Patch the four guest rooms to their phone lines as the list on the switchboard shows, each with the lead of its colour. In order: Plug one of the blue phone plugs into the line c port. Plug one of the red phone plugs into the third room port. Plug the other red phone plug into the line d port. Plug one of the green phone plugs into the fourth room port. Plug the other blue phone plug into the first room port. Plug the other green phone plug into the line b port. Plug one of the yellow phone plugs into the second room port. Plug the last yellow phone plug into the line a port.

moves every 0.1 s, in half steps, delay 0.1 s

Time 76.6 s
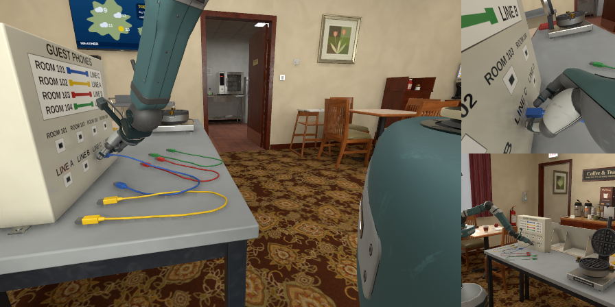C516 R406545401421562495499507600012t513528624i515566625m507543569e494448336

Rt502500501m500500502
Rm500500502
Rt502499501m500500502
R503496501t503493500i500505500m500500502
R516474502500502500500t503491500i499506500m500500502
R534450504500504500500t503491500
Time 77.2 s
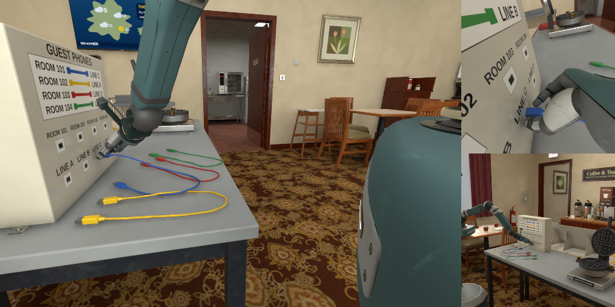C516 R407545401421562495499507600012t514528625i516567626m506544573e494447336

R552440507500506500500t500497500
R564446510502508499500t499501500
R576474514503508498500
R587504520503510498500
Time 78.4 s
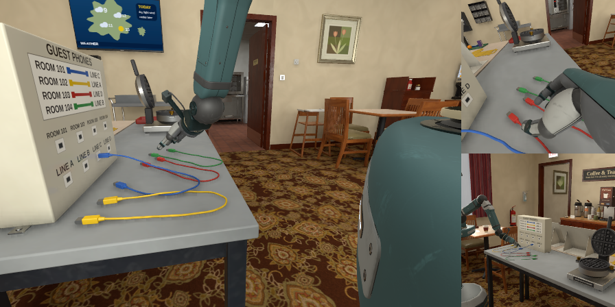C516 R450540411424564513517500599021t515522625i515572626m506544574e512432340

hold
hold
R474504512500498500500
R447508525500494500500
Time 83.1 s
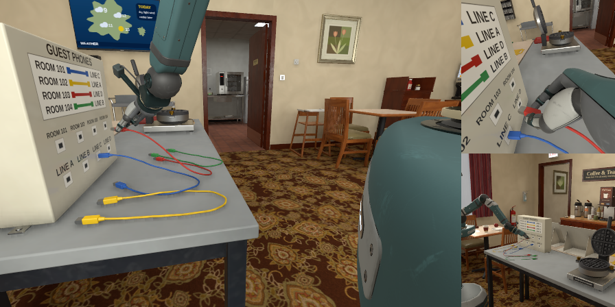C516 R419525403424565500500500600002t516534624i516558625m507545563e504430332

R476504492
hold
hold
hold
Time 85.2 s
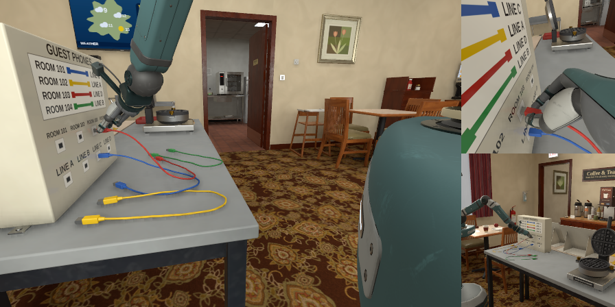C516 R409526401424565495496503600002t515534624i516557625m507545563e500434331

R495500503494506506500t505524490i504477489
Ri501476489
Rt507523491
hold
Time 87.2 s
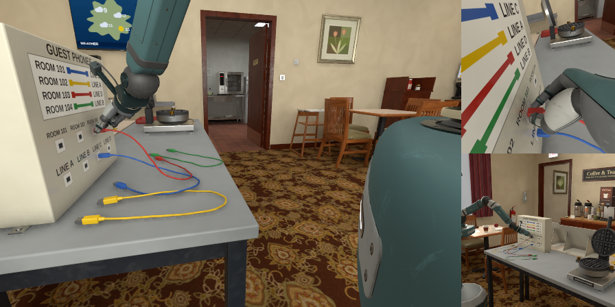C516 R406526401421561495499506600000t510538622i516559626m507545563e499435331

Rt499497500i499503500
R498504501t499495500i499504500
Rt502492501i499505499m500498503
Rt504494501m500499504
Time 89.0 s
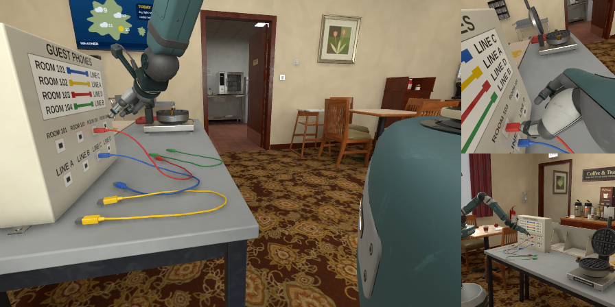C516 R421517406421562501506506600022t516520625i516572625m507543574e507425330

R575560544503512498500
R576558546503512498500
R577558545502512496500
R575552544502512496500
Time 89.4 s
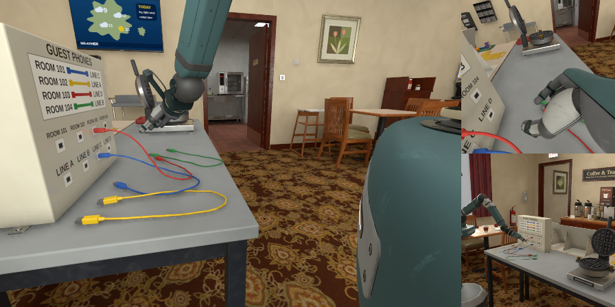C516 R437530415423563510515503599021t515521625i516572625m507543574e510430338

R571542542503512498500
R559530535503510498500
R545520525502508499500
R526510514502504499500
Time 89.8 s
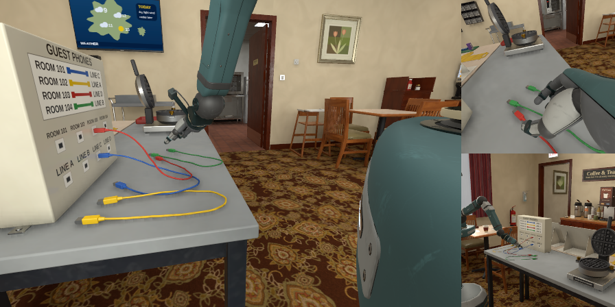C516 R452539424425564517523501597021t515521625i516572625m507543574e514435344

hold
hold
hold
R477502515500498500500
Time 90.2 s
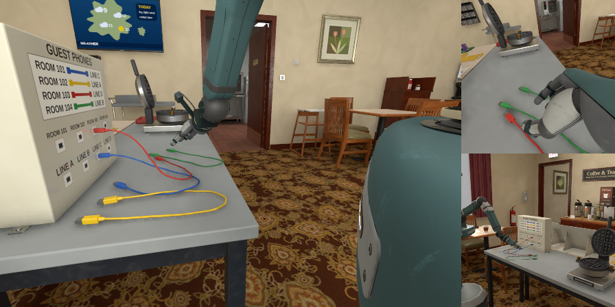C516 R455541426426564519524500597021t515521625i516572625m507543574e515436346

R450508530500496500500
R436514534500494500500
R436514534500494500500
R445528529500496500500
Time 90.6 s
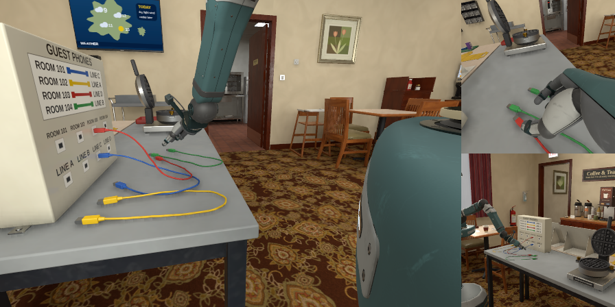C516 R444543432425564516521500598021t515521625i516572625m507543574e511442347

R458544523500496500500
R474556512
R488556503
R494544502
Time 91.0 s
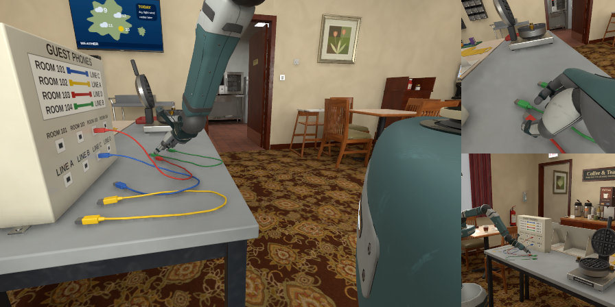C516 R436552436425564514519500598021t515521625i516572625m507543574e507454350

R497532502
R498516501
R500504500500500500500
Ri499501500
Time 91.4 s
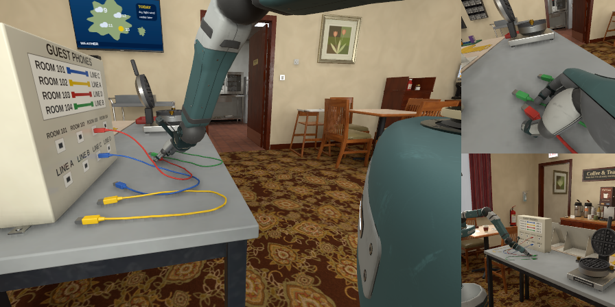C516 R436558436425564514519500598021t515521625i516572625m507543574e505461352

hold
hold
R500500500
R500498500t500506500i500496501
Ri500496500
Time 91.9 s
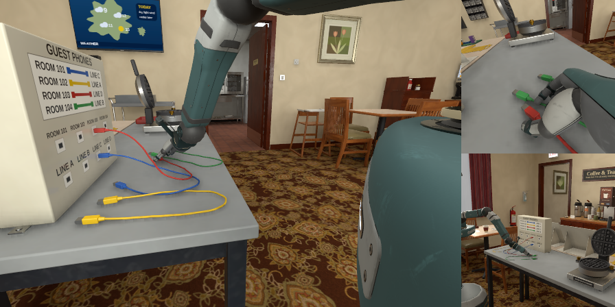C516 R435558436425564514519500598021t515521625i515572625m507543574e505461352

R501498497i500495500
R499502498t500503499i500495499
R499504498t500510497i501489497m500500499
Rt500504499i500496499m499500500
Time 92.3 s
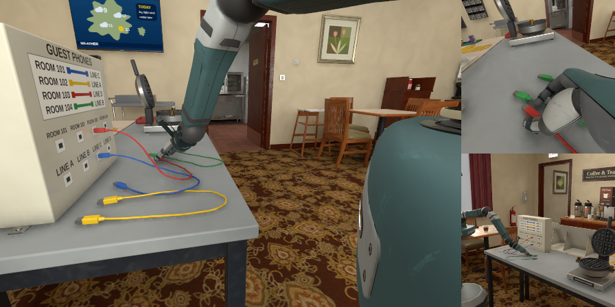C516 R436558436425564514519500598013t516527625i515568625m507543574e505461352

R500500500t501511497i502490497m500500498
Rt502517495i503484495m500500497
Rt501516495i502485495
Rt501513496i501487496m500500497
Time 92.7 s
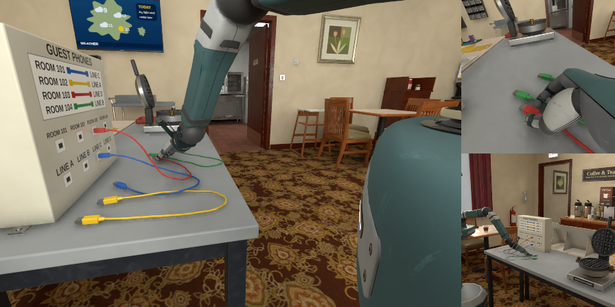C516 R435558436425564514519500598002t516535622i517560624m506543572e505461352

Ri501488496m500500497
R500500500t502506499i501494499m500500497
R500502500t502504499i501496499m500500497
Rt502511497i502488496m500500497
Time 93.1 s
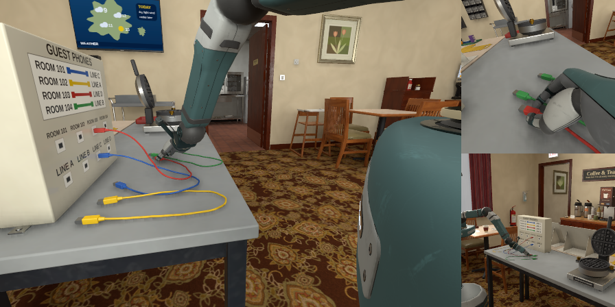C516 R435558436425564514519500598001t515535623i516560624m507543568e505461352

R500502500t502520492i503480491
Rm500501498
R500502500t503521492i504479491m500501498
hold
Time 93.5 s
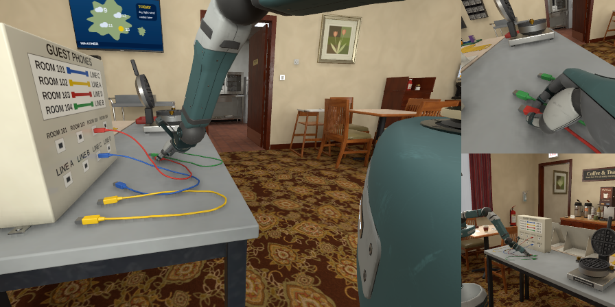C516 R435558436425564514519500598001t515536623i516559624m507544565e505461352

Ri500479491m500501498
Ri491481491
Rt504518493i490485494
Rt505516494i494484493m500500501
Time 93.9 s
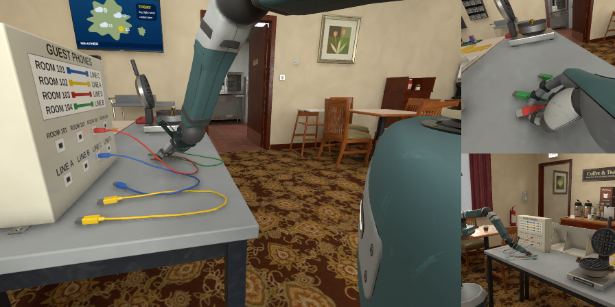C516 R435558436424564514519500598000t512539622i525558625m507545563e505461352

R501504497t504506498i498490496m500499505
R499504496t502493501i499501499m500498508
Rt501488502i498506500m500500506
Rt500488502i498507500m499500506
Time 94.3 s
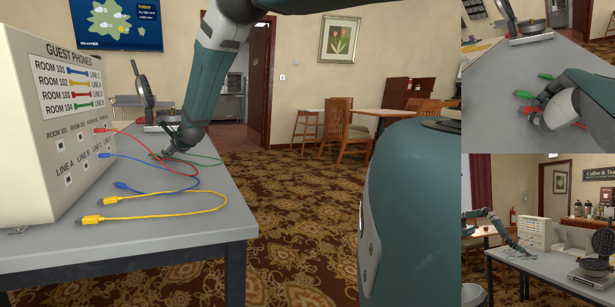C516 R435558435424564514519500598001t515537623i517561625m507544567e505461352

R500500500t500489501m499500505
Rt499492501i499503500
Rm500500502
hold
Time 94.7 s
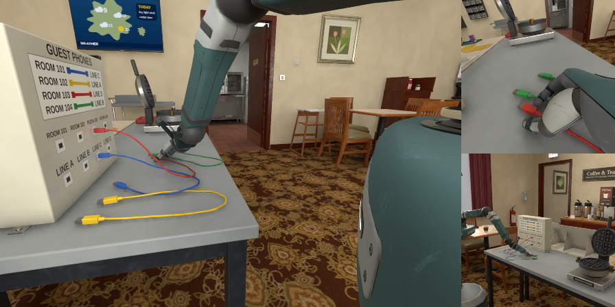C516 R435558435425564514519500598016t516525624i516567625m506543574e505461352

Rt498499500
Rt499503499i500499500
Rt500511498i501493499m500500498
Rt501517496i502487497m500500497
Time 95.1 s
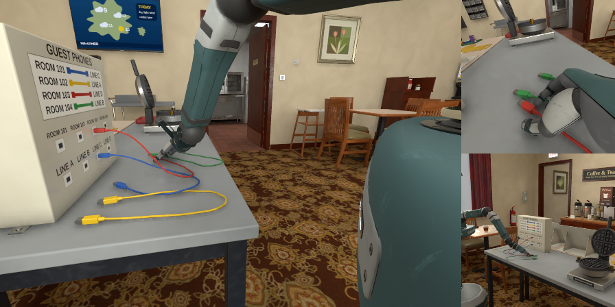C516 R435558435425564514519500598017t516523625i515568625m506544574e505461352

R496500505t501520494i502483494m500500497
R492500510t499494501i499506501m500500502
R489500512t498488503i498512503m500500502
R492500510t498484504i498514504m500500502
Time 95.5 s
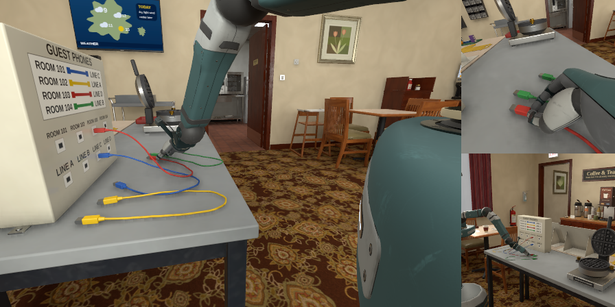C516 R435558436425564514518500598000t517539621i517556622m506543572e505462352

Rt499493501i499505501m500500501
Rt499497501
R500500500500500500500
R498500501t500506500i500495500
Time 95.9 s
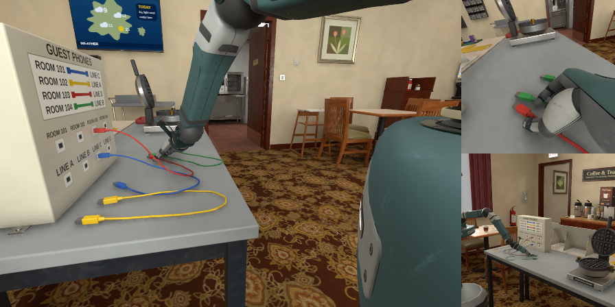C516 R434558437424564514518500598015t516525624i515568625m506544574e505463352

R497502502t499507500
R498504504i500495500
Rt499506500i500495500
Rt499505500i500495500
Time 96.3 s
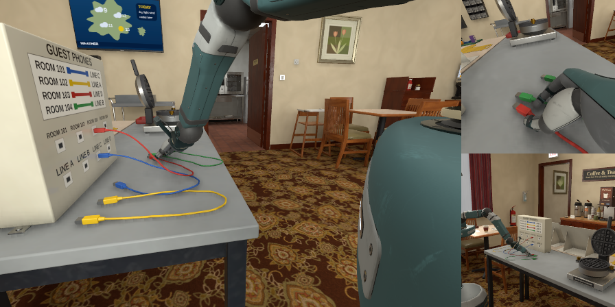C516 R433558438424564514518500598008t516530625i515563625m506544574e505463352

Rt499506500i501494500
Rt499506500i501494500
Rt499506499i501494500
Rt498487499i499513499
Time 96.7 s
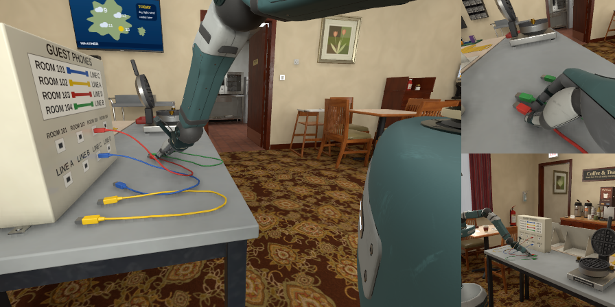C516 R433558438424564514518500598001t517535625i516558626m506544574e505464352

R498502501t498482498i499518498
Rt497480498i498520498
R500502500t498486498i499514498
Rt498491499i499508499
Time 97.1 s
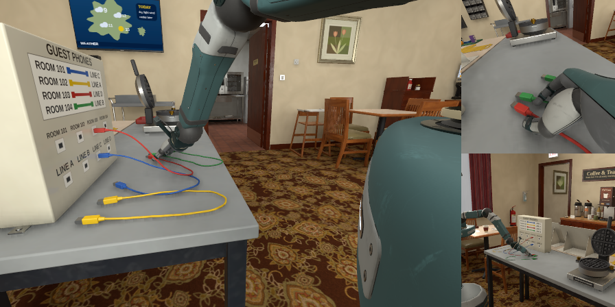C516 R433558438424564514518500598019t516523624i515571624m506544574e505464352

Rt500508500i501497500m500500499
Rt501522498i502483499m500500497
Rt502531494i503474496
Rt501525493i502478495m500500497
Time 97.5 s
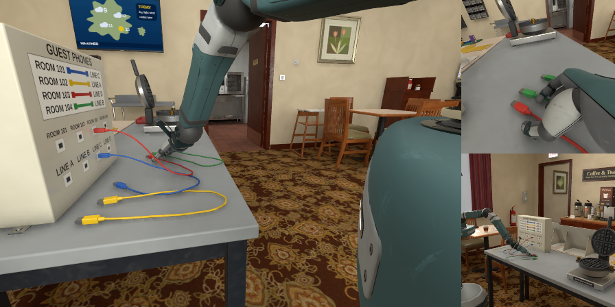C516 R433558438424564514518500598018t516525623i516572624m506544573e505464352

Rt499488503i498509503m500500502
Rt498478506i497517505
Rt499477505i498517504
Rt499488502
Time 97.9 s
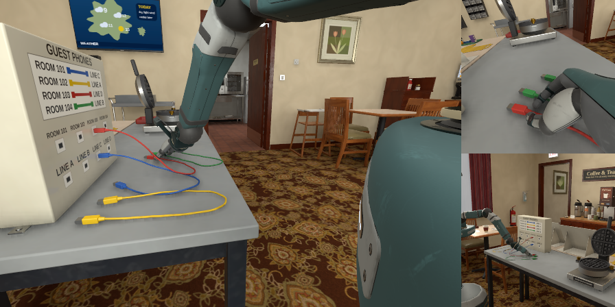C516 R433558438424564514518500598009t516530623i516566625m506543573e505464352

Rt499494500
R491502501
R480502506500498500500
R474502508t499500500i499501500
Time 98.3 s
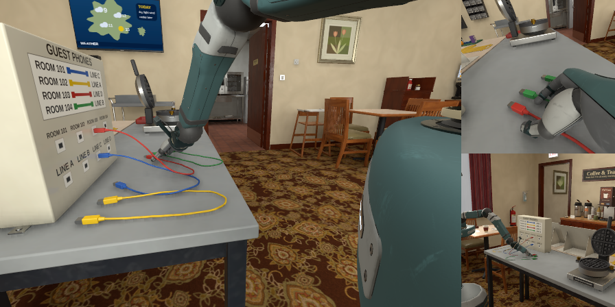C516 R432558438424564514518500598024t515519625i515573626m506544574e504464352

R474502505499498498500t499502500i499500500
R482502502499498498500i499499500
R491502501t500503500i500498500
Rt500503500
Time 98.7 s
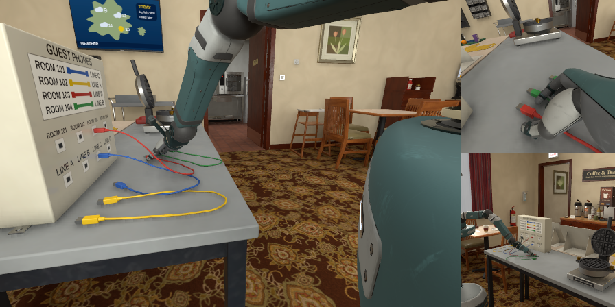C516 R428558439424564512516500599024t515519625i515574626m506544574e503467352

Ri500498499
Rt500502500i500498499
Ri500498499
Ri500499500
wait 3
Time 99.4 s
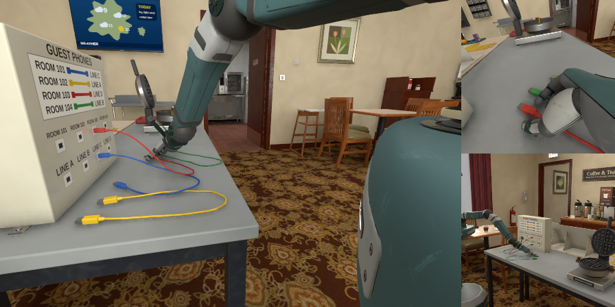C516 R427558439424564512516501599018t515524624i515571625m506544574e503467352

Rt499501499
hold
hold
Rt499500500
hold
hold
Ri500501501
Rt499499501
hold
hold
Rt499498500
hold
hold
Ri499499499
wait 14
Ri500501500
hold
hold
hold
hold
Ri500500501
hold
Rt498498499
hold
hold
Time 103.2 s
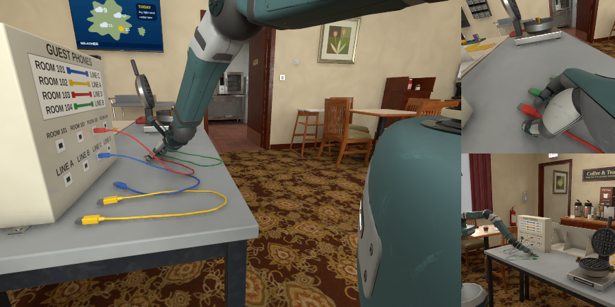C516 R427558439424564512516500599020t515522624i515571626m506544574e503467352

Rt499500500
Ri500500499
hold
Rt499501501
hold
hold
Rt499500500
Rt499500500
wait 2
R499500503t499498500i500502500
Rt500505500i500496500
Ri500496500
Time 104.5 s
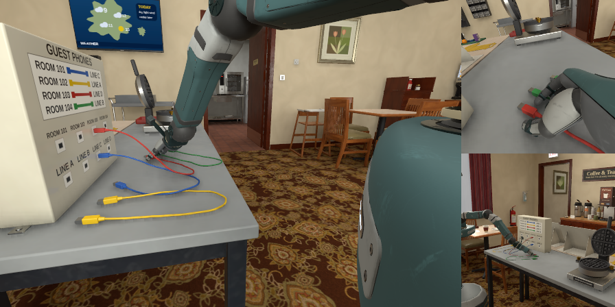C516 R427558439424564512516501599020t515523625i515571625m506544574e503467352

hold
Rt500505500i500496500
Rt500505500i500496500
hold
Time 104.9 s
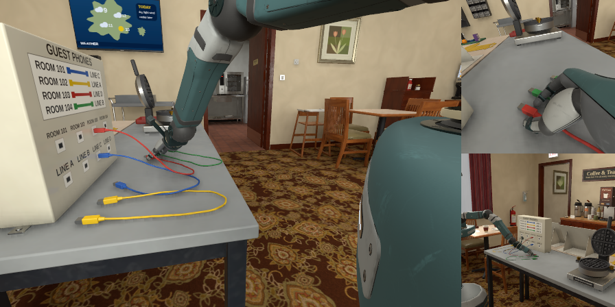C516 R427558439424564512516501599012t516528625i516567625m506544574e503467352

Rt500505500i500496500
Rt499505500i500496500
Rt499505500i500496500
Rt499505500i500496500
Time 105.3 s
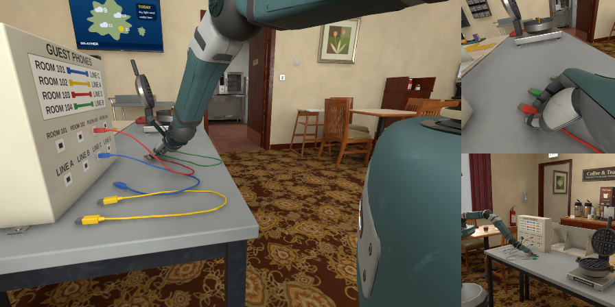C516 R427558439424564512516501599004t516533625i516562625m506544574e503468352

Rt500506498i500495498
R500500500t501515494i502486495m500500497
Rt502523489i504477490
Rt502518493i503483493m500500497
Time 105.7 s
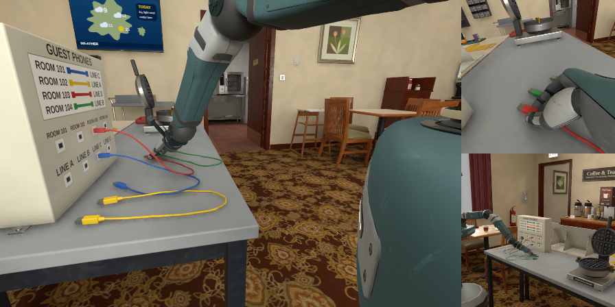C516 R427558439424564512516501599001t515536624i516561625m506544573e503467352

Rt501509497i502490496m500500497
Rm500500497
Rm500500497
Rm500500497
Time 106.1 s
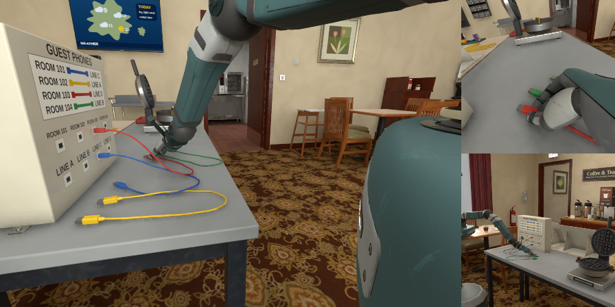C516 R427558440424564512516501599001t515537624i516561625m506544569e503467352

hold
R500496500t502509497i501489497m500500497
R502474496
R501450490m500500497
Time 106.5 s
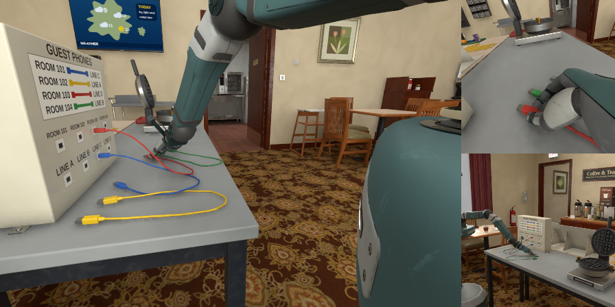C516 R427557439424564512516501599001t515537624i516561625m507544566e503467352

R488442474502496499500
R473450458501492497500
R460462447499490498500
R454474441499488498500
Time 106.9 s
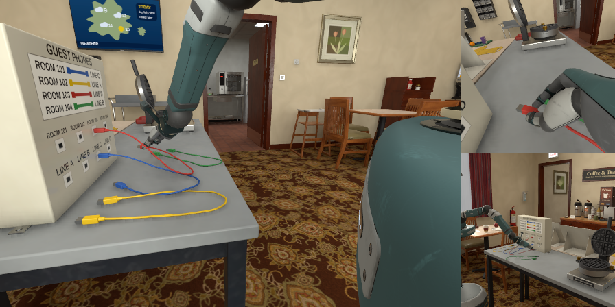C516 R425547434425565510513500599001t515536624i516561625m507544563e503456348

R450486449499488498500
R449496462500490500500m500501499
R456504476500492500500
R465506487
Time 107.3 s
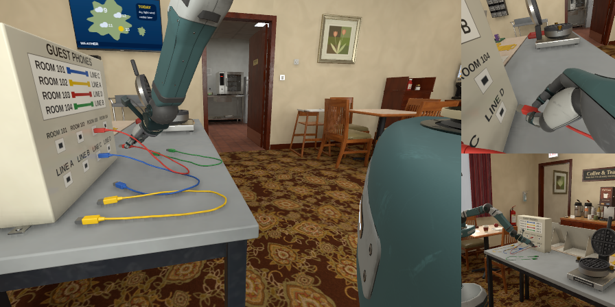C516 R413544423425566504505500600001t515536624i516560625m507545563e499453344

R480504494
R492502498500498500500
R499500498
hold
